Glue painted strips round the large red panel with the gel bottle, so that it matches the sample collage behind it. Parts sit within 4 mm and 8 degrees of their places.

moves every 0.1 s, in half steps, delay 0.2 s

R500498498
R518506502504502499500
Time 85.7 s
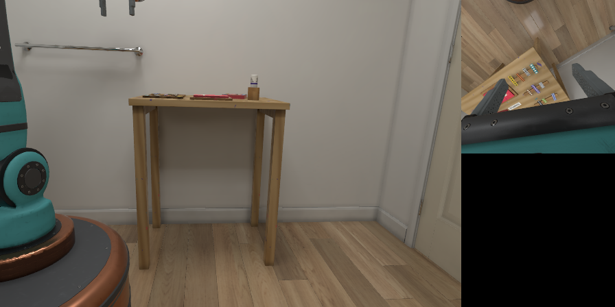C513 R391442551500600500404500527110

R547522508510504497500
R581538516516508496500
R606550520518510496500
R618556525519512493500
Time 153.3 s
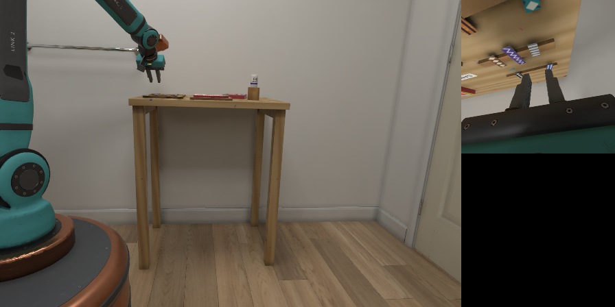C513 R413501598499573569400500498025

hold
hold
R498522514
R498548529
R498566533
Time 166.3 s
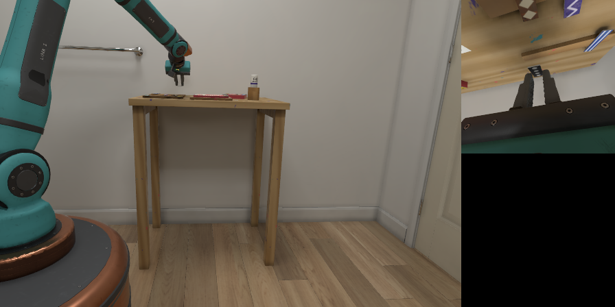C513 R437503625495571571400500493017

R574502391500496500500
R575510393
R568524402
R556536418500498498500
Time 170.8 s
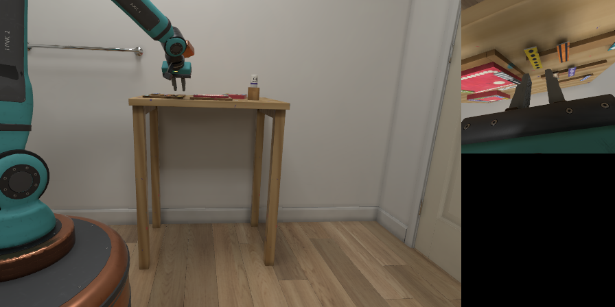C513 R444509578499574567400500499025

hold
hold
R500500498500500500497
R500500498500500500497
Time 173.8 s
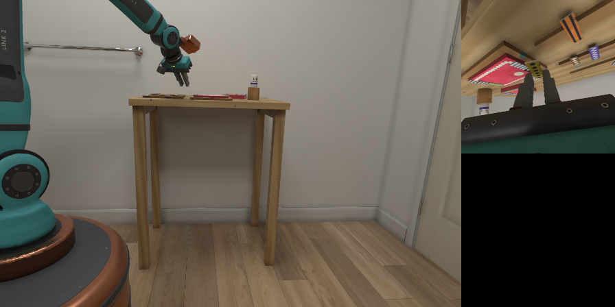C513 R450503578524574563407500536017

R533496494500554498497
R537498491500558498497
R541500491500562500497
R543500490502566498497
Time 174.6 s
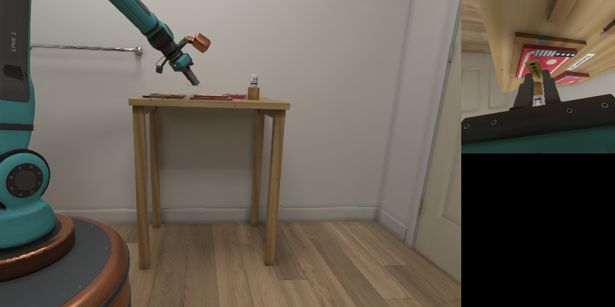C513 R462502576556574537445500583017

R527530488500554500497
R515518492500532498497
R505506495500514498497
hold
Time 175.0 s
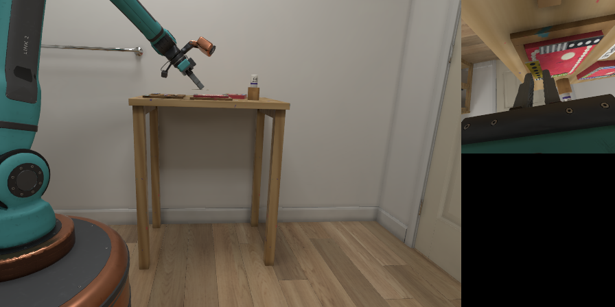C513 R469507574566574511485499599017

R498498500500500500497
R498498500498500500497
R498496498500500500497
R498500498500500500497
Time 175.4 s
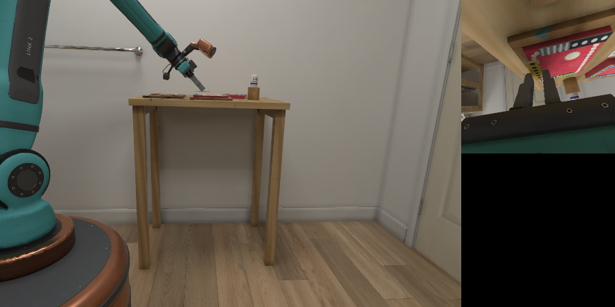C513 R470508573567574507491500600017

R500506498500500500497
R500514498500500500497
R500518498500500500497
R498516498500500500497
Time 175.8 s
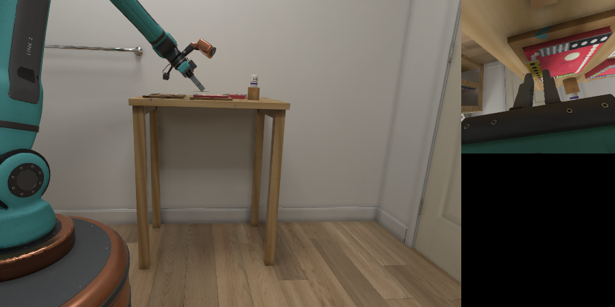C513 R470508574567574506490500600017

R498510498500500500497
R498506500500500500508
hold
hold
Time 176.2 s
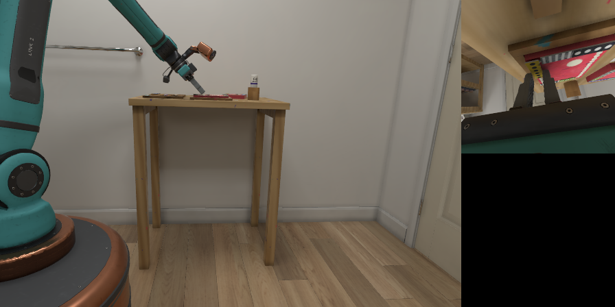C513 R470511574567574506491500600017

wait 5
R500496498
hold
hold
R500498498
hold
hold
hold
R489474508500490500500
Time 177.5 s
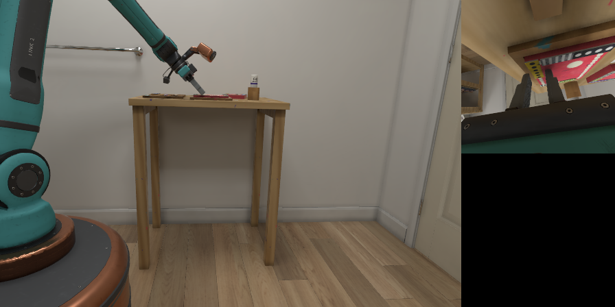C513 R470512574567574506491500600025

R476454519500480500500
R449440543500464500500
R427444562500450500500
R408462581502442500500
R398478586502436498500
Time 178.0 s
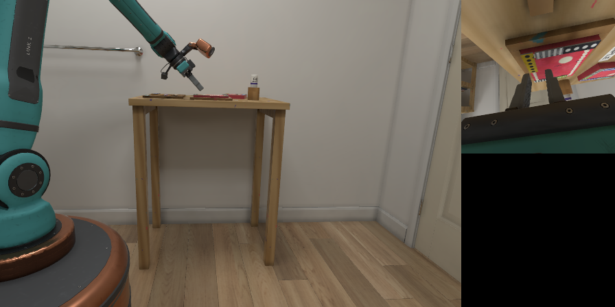C513 R467506577566574512481500598025

R393490589504436497500
R391494589502436498500
R391494591504436499500
R391494589502434500500
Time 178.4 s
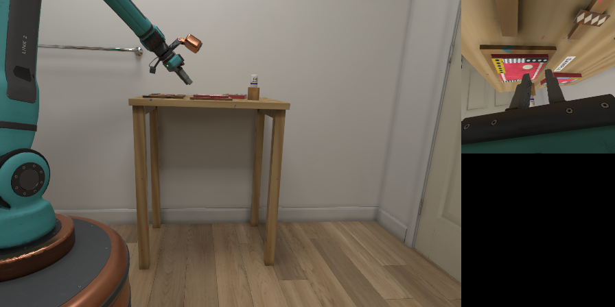C513 R451502591559573534449501586025

R391496589504434499500
R388496587504434499500
R388494587504436499500
R388494585504436501500
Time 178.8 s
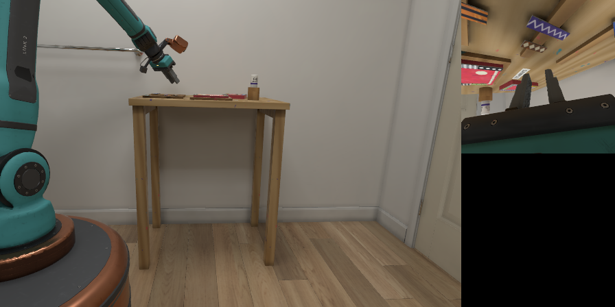C513 R433501606543573554421501561025

R394494581504440501500
R406496571504446501500
R436494547504464501500
R467496523502480502500
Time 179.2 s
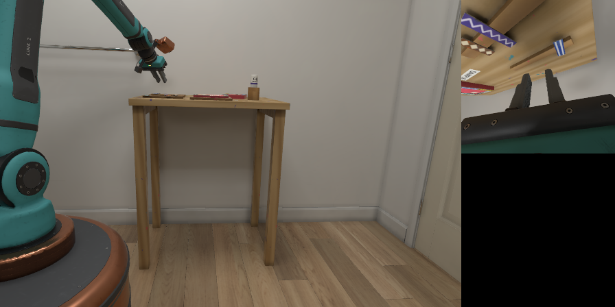C513 R414501620521572567404501529025

hold
R498498500
hold
hold
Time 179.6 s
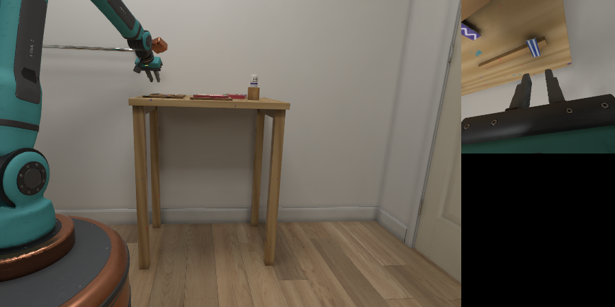C513 R406500626509571570401500513025

R502524512
R503550524
R504568528
R503562520
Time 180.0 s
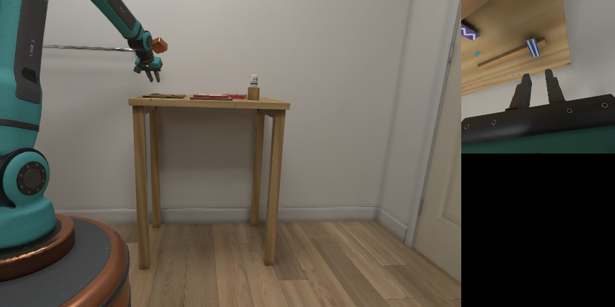C513 R406501627509571570401500513025

R501546508
R500530502
hold
hold
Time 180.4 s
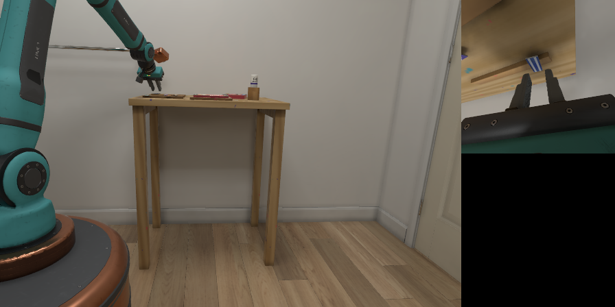C513 R407512631509571570401500513025

R500500498
R500500498500500500497
R500500498500500500497
R500500498500500500497
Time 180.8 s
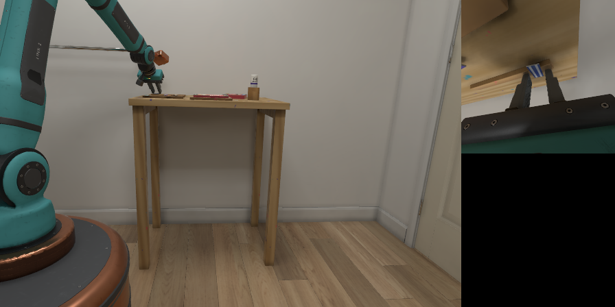C513 R407514631509571570401500513025

hold
R500500498500500500497
hold
R500500498498500500497
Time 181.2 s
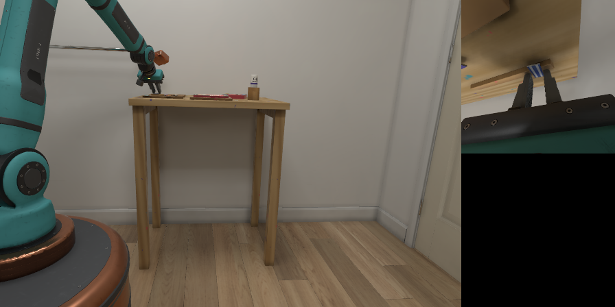C513 R407514631509571570401500513019

hold
R500500498500500500497
R500500498500500500497
R500500498500500500497
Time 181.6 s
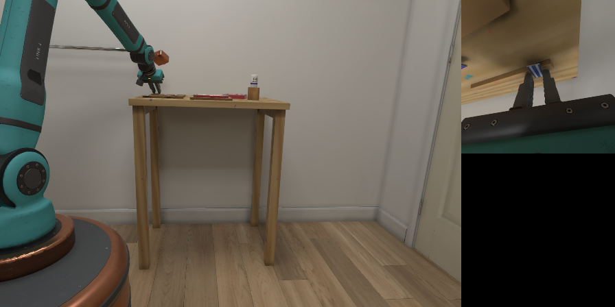C513 R407514631509571570401500513017

R500500498500500500497
R500500498500500500497
R500500498500500500497
R500500498498500500497
R500500498498500500497
R500500498500500500497
R505484495500504500497
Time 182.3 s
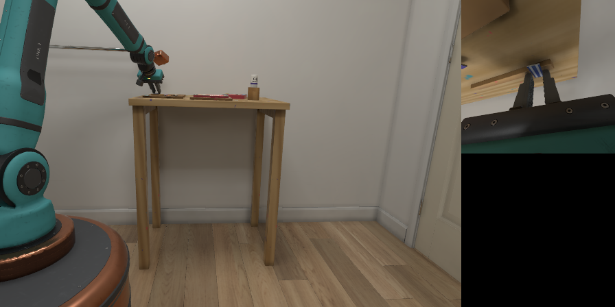C513 R407514631509571570401500513017

R517460488500512500497
R539434473500526500497
R564422453500538500500
R591432438500548500497
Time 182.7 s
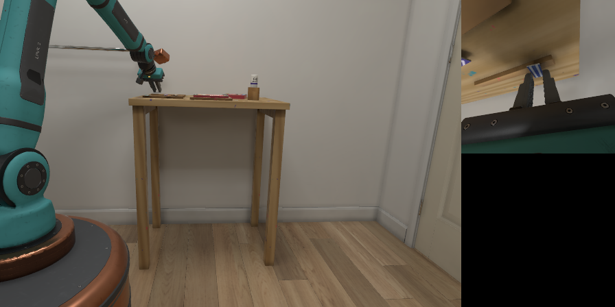C513 R408511630512571569401500517017

R611458425500554500497
R621480420500556498497
R626492415500556498497
R624496413500556498497
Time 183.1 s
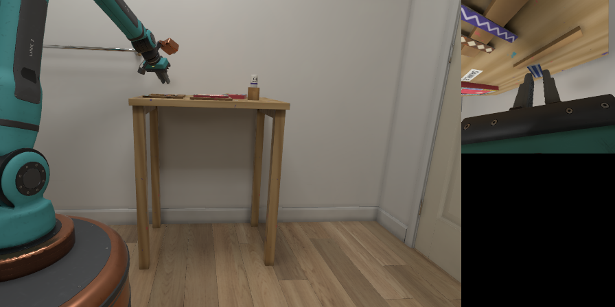C513 R423501620529571564409499542017

R625498411500556498497
R623498411500556498497
R623500411500556498497
R621500411498556500497
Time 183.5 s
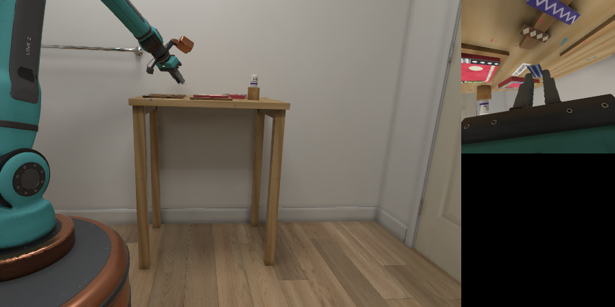C513 R444501606548571551427499569017

R621500409498556500497
R621504409498556500497
R619514410498558498497
R610526417498558498497
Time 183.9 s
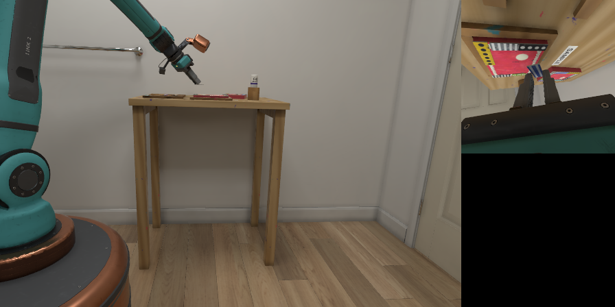C513 R464501591562571534453499588017

R595536427498554498497
R570534446500542498497
R540522468500524498497
R514508486500510500497
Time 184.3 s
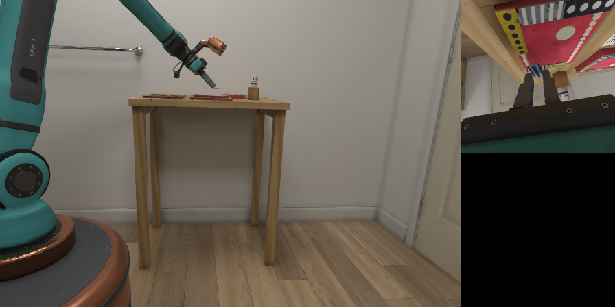C513 R483505578569571512483500599017

R501500494498504500500
R498500498498502500497
R498500498498500500497
R498498500500500500497
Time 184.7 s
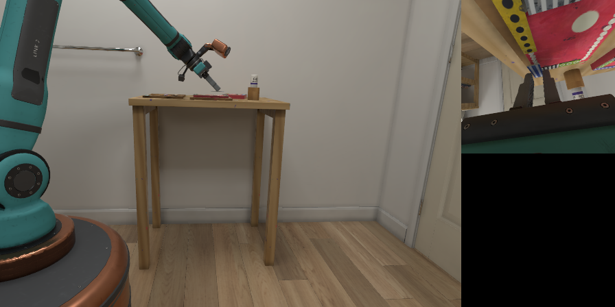C513 R486507575570571507490500600017

R498498498500500500497
R498506498500500500497
R498516498500500500497
R498520500500500500497
R498516500500500500497
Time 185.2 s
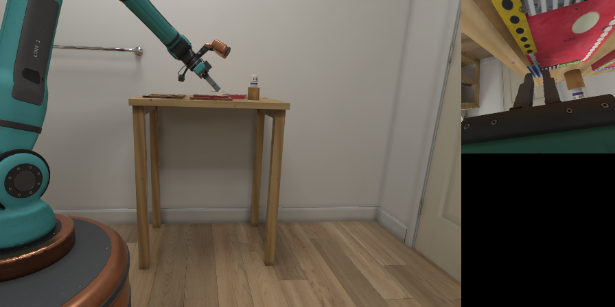C513 R486508575570571506491500600017

R498510498500500500497
R500504498502500500508
hold
hold
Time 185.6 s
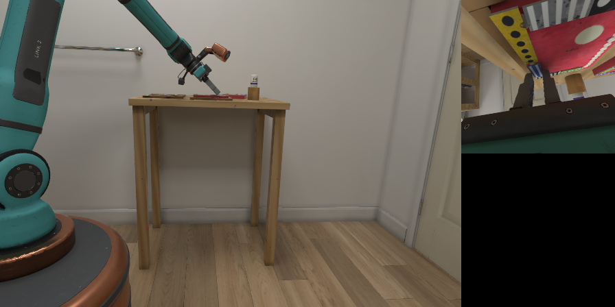C513 R486511575570571506491500600017

hold
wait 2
R484474498500488500500
R466450499500474500500
R435438498500456500500
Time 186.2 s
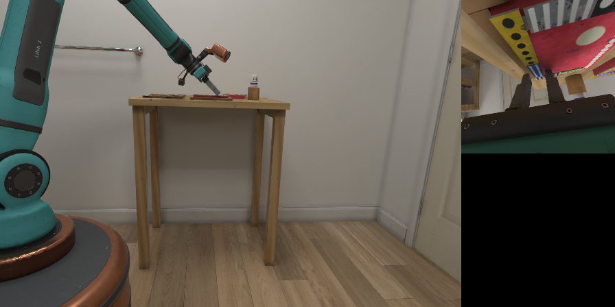C513 R486512575570571507490500600025

R411446498500442500500
R391466498500432500500
R380480496500428502500
R374490494500428502500
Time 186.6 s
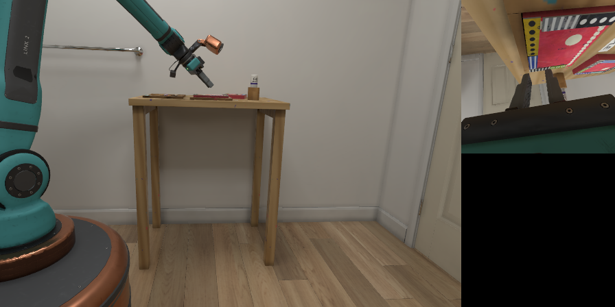C513 R475503575566571524466500594025

R374494494498430502500
R378496494500432502500
R386496493500436502500
R392496494500438502500
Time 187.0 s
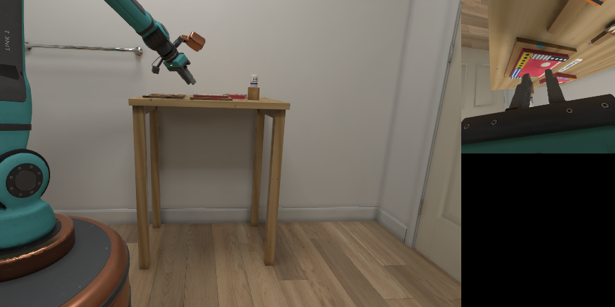C513 R455501575551572548431501572025

R394494494498442502500
R394496492498442502500
R392496490498440502500
R390496488500438502500
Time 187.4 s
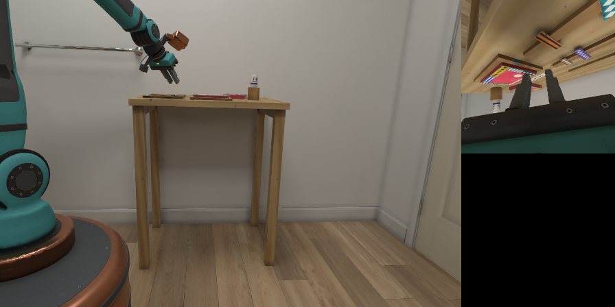C513 R437501574531573561410501544025

R386496489500436502500
R386494489500438502500
R412494491498452502500
R449496495
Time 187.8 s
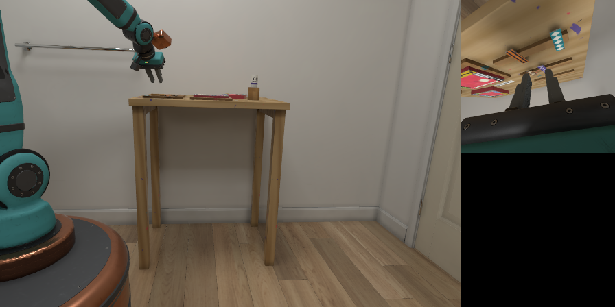C513 R419501572508573568401501510025

hold
hold
hold
hold
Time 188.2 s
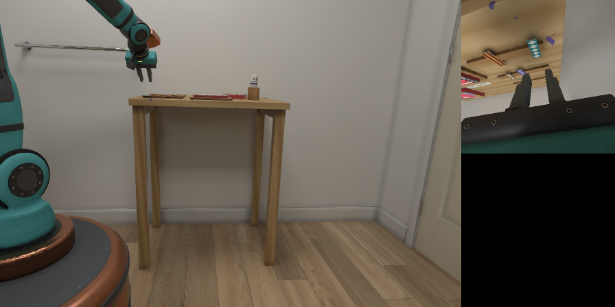C513 R410500571496574568400501494025

hold
hold
R500500498
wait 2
R500498498
hold
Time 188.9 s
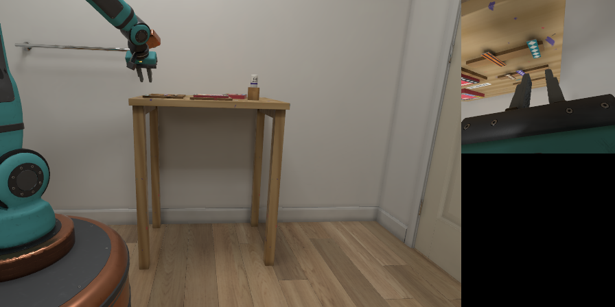C513 R410501571496574567400500494025

hold
R498524512
R497550525
R498568529
R499562520
R499546508
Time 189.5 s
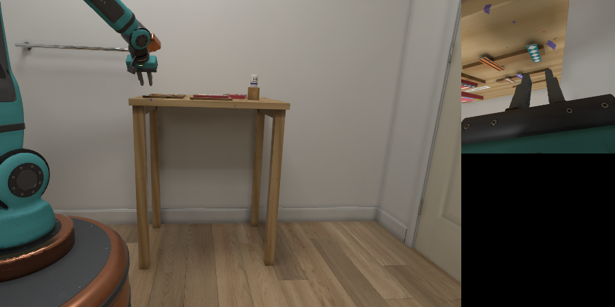C513 R410506574496574567400500494025

R498530502
R498516500
hold
hold
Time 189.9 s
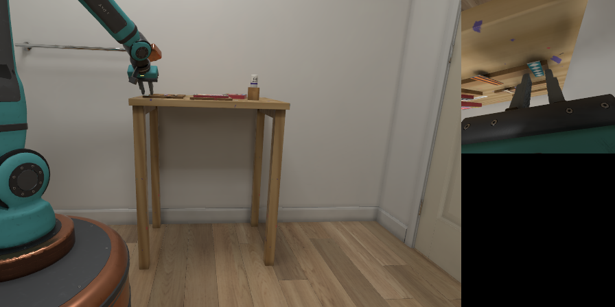C513 R410514576496574568400500494025

R500500498500500500497
hold
R500500498500500500497
R500500500500500500497
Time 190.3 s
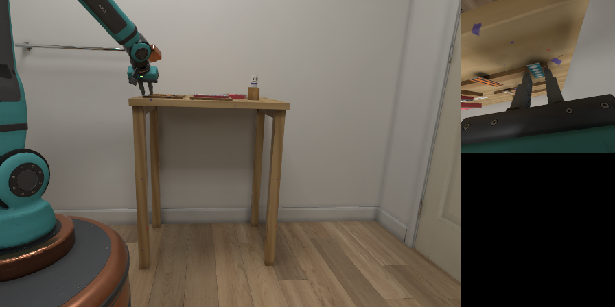C513 R410514576496574568400500494022

R500500500500500500497
hold
R500500498500500500497
hold
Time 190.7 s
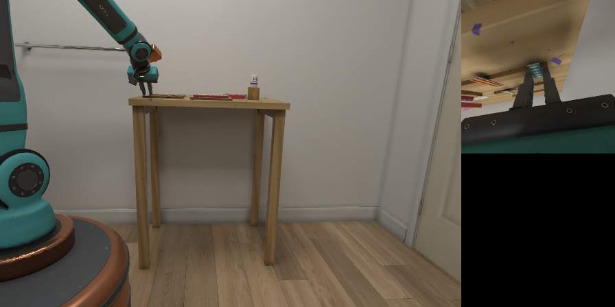C513 R410514576496573568400500494017

R500500498500500500497
R498500498500500500497
R498500498500500500497
R498500498500500500497
R500500500500500500497
R500500500500500500497
R500500500498500500497
R500500498498500500497
R500500498500500500497
R500500498500500500497
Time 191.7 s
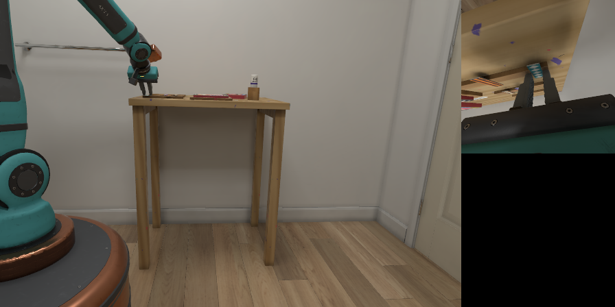C513 R410514576496573568400500494017

R504486501500504500497
R513460504500514500500
R528438510500528500500
R547432516500540500500
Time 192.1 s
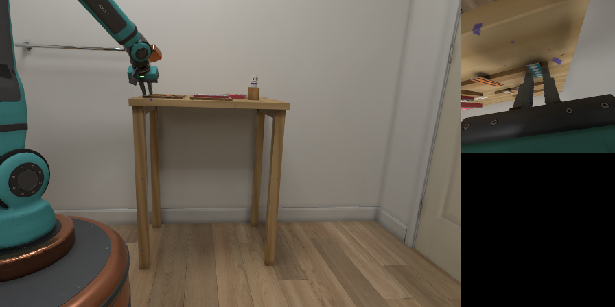C513 R410514576497574568400500495017

R561440522500548500500
R572458529502552498500
R579474530502556498500
R583488529502558498497
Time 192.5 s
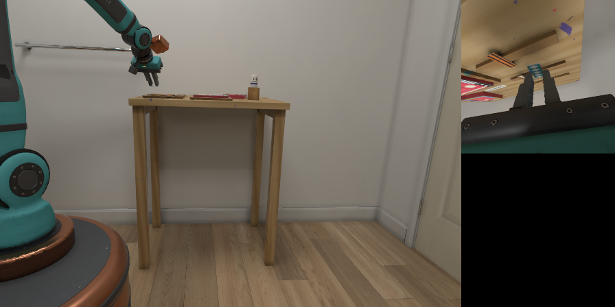C513 R418503579511574566402499517017

R587494531500558500497
R589496531500560500497
R595498532500564498497
R601496533500568498497
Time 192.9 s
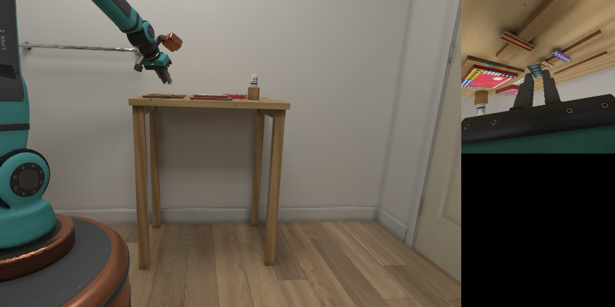C513 R432501584532574559412499548017

R605498534500572498497
R605500534500574498497
R603508533500574498497
R599516531500574498497
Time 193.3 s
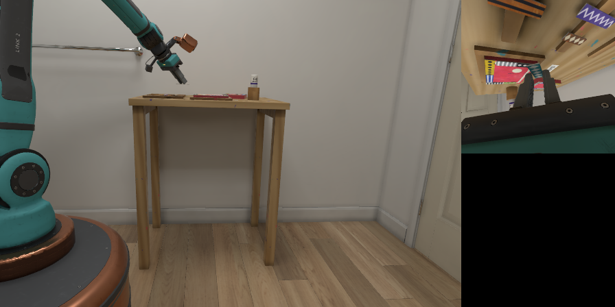C513 R449501590552574542437499578017

R590528526500570498497
R578536522500566498497
R552532515500548498497
R527518507500526498497
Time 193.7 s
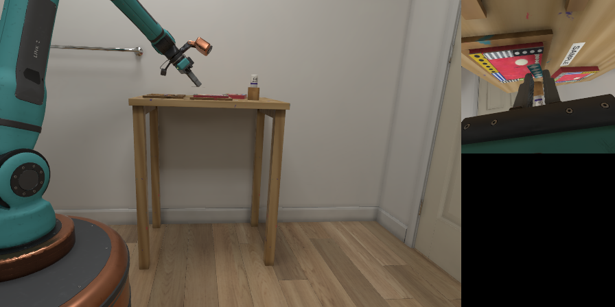C513 R465504595565574518474499597017

R508504501500510498497
hold
R500498498500500500497
R500500498498500500497
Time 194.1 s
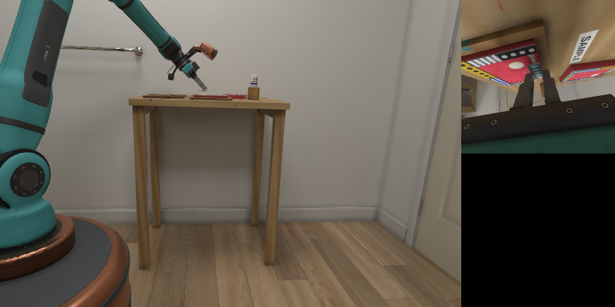C513 R470508597568573507490500600017

R500498498500500500497
R498500498500500500497
R498508498500500500497
R498516498500500502497
R500518498500500502497
